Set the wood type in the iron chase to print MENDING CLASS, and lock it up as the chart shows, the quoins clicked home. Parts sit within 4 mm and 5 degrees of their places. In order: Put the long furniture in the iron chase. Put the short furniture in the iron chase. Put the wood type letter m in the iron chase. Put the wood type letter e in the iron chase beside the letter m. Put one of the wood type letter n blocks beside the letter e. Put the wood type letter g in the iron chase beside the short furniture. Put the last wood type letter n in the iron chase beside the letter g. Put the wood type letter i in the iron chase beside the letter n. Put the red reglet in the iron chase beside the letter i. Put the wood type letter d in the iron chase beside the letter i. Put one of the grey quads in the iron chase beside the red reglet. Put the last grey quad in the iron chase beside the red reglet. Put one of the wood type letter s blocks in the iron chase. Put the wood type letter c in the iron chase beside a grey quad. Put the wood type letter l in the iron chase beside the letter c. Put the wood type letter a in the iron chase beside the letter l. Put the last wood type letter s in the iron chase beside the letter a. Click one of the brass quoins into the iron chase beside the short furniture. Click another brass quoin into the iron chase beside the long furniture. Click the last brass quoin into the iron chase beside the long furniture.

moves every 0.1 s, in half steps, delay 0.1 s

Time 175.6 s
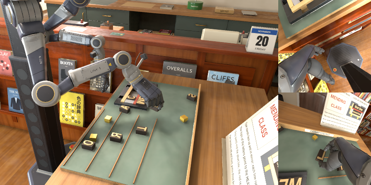C531 R518641466517596520583497444023t515520624i515573625m507545563r490542556l478542551e419616436 L443664544444582492418446519096t515512623i521394624m504394625r487393622l472396602e374603567

R430506609500468502500e468522528
R432508605500470502500e470518528
R438510599502472500500e474514524
R453516573502478500500
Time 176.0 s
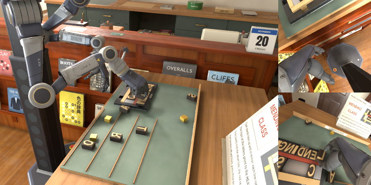C531 R503642490512597523594497465023t515520624i515573625m507545563r490543556l478542551e412620442 L443664544444583492418446519096t515512623i521394624m504394625r487393622l472396602e375603567

R471520544500486500500
R484512520
R494504506500498502500
hold
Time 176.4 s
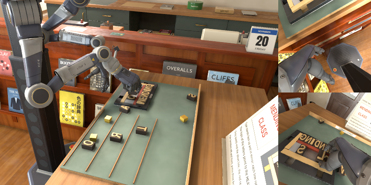C531 R497645499510596524596497473023t515520624i515573625m507545563r490543556l478542551e410621444 L443664544444583492418446519096t515512623i521394624m504394625r487393622l472396602e375603567

hold
hold
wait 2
R500500498
hold
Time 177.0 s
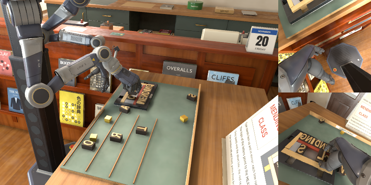C531 R497645498509597524596498473023t515520624i515573625m507545563r490543556l478542551e410621444 L443664544444583492418446519096t515512623i521394624m504394625r487393622l472396602e375603567

hold
R498498500
hold
R498502502498500498500
R498508504494498500500
R498514504494498500500
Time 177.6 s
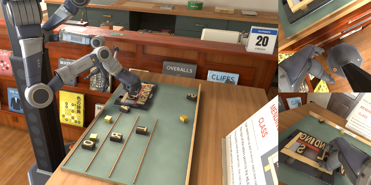C531 R497646499509597523597497474023t515520624i515573625m507545563r490543556l478542551e410621444 L443664544444583492418446519096t515512623i521394624m504394625r487393622l472396602e375603567

R500514502496498500500
R498512502
R498508502
R498506498
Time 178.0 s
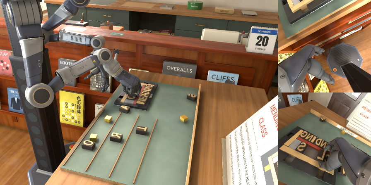C531 R497649499509597521597497475023t515520624i515573625m507545563r490543556l478542551e410621444 L443664544444583492418446519096t515512623i521394624m504394625r487393622l472396602e375603567

R496504496
R496502494
hold
hold
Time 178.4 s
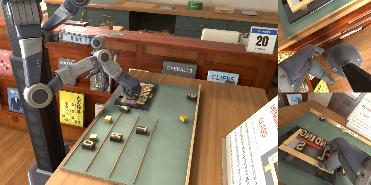C531 R497650498509597521597497475023t515521624i515573625m507545563r490543556l478542551e409621444 L443664544444583492418446519096t515512623i521394624m504394625r487393622l472396602e375603567

hold
R498500500t501506499i501494499
Rt500501500i500500501
R498502500t500498500i500502500
R498500500t500497500i500502500
R498490502t500495500i500503499
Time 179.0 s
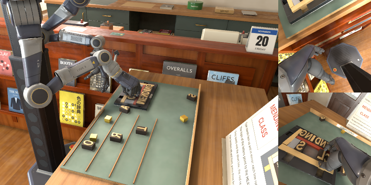C531 R497650498509597521597497475025t516520624i515575626m507545563r490543556l478542551e409621444 L443664544444583492418446519096t515512623i521394624m504394625r487393622l472396602e375603567

R498480502t499494500i500504499m500499503r500499502l500499501
R498476498500490500500t500496500i500504500m500499507r500496504l501497503
R498478494498476500500t500498500m500498507r500499505l501498505
R498482486496454498500m500499507r500499503e517468432
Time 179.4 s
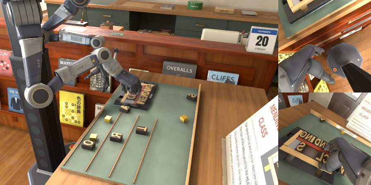C531 R497646497507597521598497480032t515514624i515579625m507544567r490541558l478540553e411620440 L443664545444583492418446519096t515512623i521394624m504394625r487393622l472396602e375603567

R496488480494434500500m500500505r500501505l500500502
R494490478494422500500l500500503
R494492478496418498500m500501502
R494492478496420498500r500500502l500500503
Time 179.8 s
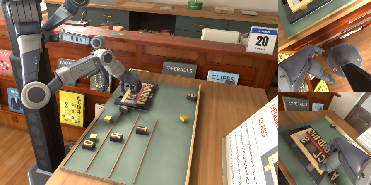C531 R496644493498598518595497531033t515514624i515580625m507543573r490541564l479539557e417606420 L443664544444583492418446519096t515512623i521394624m504394625r487393622l472396602e375603567

R494492478496420498500
R494494480496418496500r500499501
R494494480498418494500r500499501
R494496480498420494500
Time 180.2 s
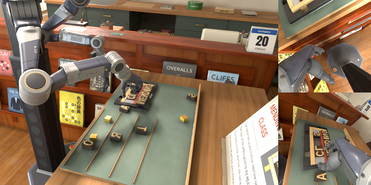C531 R494643488491599510560497580033t515514624i515580625m507544574r490541565l478539559e427591411 L443664544444583492418446519096t515512623i521394624m504394625r487393622l472396602e374603567

R494498480498420494500
R492500480500418494500
R492500480500418494500
R492502480500418494500e556476523
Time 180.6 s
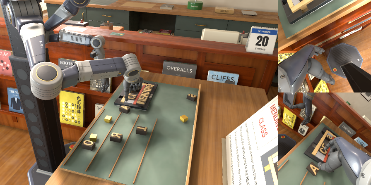C531 R493643483491600504502497600033t515514624i515580625m507544574r490540566l478539559e437588414 L443664544444583492418446519096t515512623i521394624m504394625r487393622l472396602e374603567

R492504480502420494500e556472525
R492506480502420494500e552476529
R490506478502420494500e551478533
R492506478504420494500e547478533
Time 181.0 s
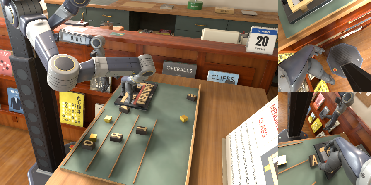C531 R491644478495600501444497583033t515514624i515580625m507544574r490540566l478539559e449583420 L443664544444583492418446519096t515512623i521394624m504394625r487393622l472396602e374603567

R492510480504426496500e540482531
R494514486502446498500e528490526
R496516492502468498500e516498518
R498512496500484498500
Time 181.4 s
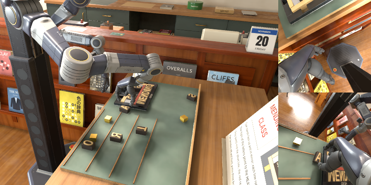C531 R490646474497600502412496547033t515514624i515580625m507544574r490540566l478539559e455580425 L443664544444583492418446519096t515512623i521394624m504394625r487393622l472396602e374603567

hold
R498500500500500500500
R498498500
R498500500
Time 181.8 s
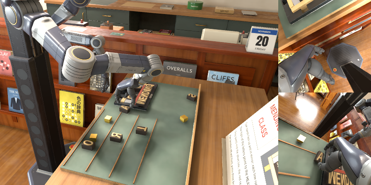C531 R490647474497600502410497543033t515514624i515580625m507544574r490540566l478539559e455580426 L443664544444583492418446519096t515512623i521394624m504394625r487393622l472396602e374603567

R498512500498502500500
R498524500
R498522502
R498516502
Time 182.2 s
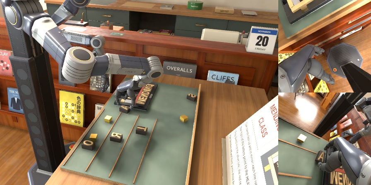C531 R490651473497600501410497544033t515514624i515580625m507544574r490540566l478539559e455582427 L443664544444583492418446519096t515512623i521394624m504394625r487393622l472396602e374603567

R498508502
hold
hold
hold
hold
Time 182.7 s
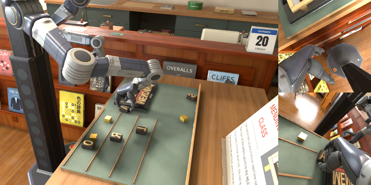C531 R490653474497600501410497544033t515514624i515580625m507544574r490540566l478539559e455583427 L443664544444583492418446519096t515512623i521394624m504394625r487393622l472396602e374603567

Rt500505500i500495500
hold
Ri500495500
Rt500504500i500495500
Ri500495500
Rt500499500i500499500
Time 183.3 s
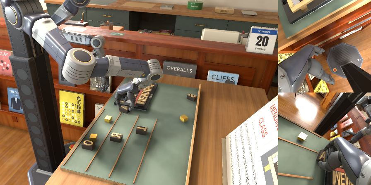C531 R490653474497600501410497544025t515519624i515574626m507544574r490540566l478539559e455583427 L443664544444583492418446519096t515512623i521394624m504394625r487393622l472396602e374603567

Rt500503500i501496499
Rt500508499i501492498m500500498r500500498l501500498
Rt500512498i501489498m500500497r500500497
Rm500500497l501501497
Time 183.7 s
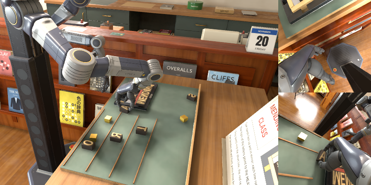C531 R490653474497600501410497544024t515519624i515572625m507544572r490540564l479539558e455583427 L443664544444583492418446519096t515512623i521394624m504394625r487393622l472396602e374603567

R498494500t501512498i501489498m500500497r500500497
R498486500m500500497r500500497l500500498
R498476500m500500497l500500498
R498466502m500500497r500500497l500500498
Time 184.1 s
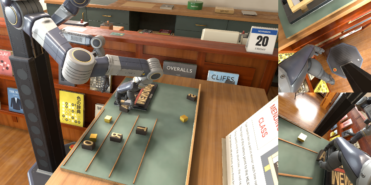C531 R490650474497600501410497544023t515520624i515572625m507544568r491540561l479540555e455582426 L443664544444583492418446519096t515512623i521394624m504394625r487393622l472396602e374603567

R500464504500506500500e502482490
R500470506500516500500m500500497r500501497l500501498
R502478514500534500500
R504484524500558500500m500500497l500501498
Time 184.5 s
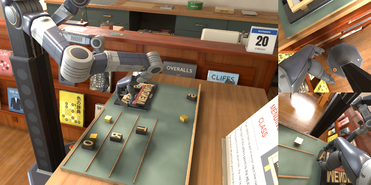C531 R490643475498600502417497556023t515520624i515572625m507544565r491541558l479541553e453580423 L443664544444583492418446519096t515512623i521394624m504394625r487393622l472396602e374603567

R506488528500574500500m500501498r499501498e460520469
R506490530500578500500e451520467
R506492532500580500500e448524469
R507494534500582500500e444526471
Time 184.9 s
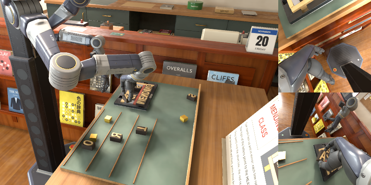C531 R492641482499600502462497592024t515520624i515572625m507545563r490542556l478541551e443585416 L443664544444583492418446519096t515512623i521394624m504394625r487393622l472396602e374603567

R507494534500582500500m500500499r500502499l500501499e444524475
R506494532502580498500e448520479
R506498532500580498500
R506500532500582500500
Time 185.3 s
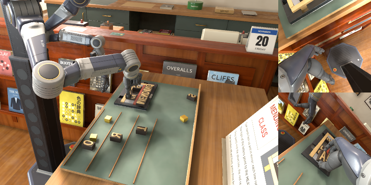C531 R494641489500600502523498597024t515520624i515572625m507545562r490543555l478542551e432589412 L443664544444583492418446519096t515512623i521394624m504394625r487393622l472396602e374603567

R507498534500582500500
R505500534500578500500
R505502536500578500500
R509502536500580498500
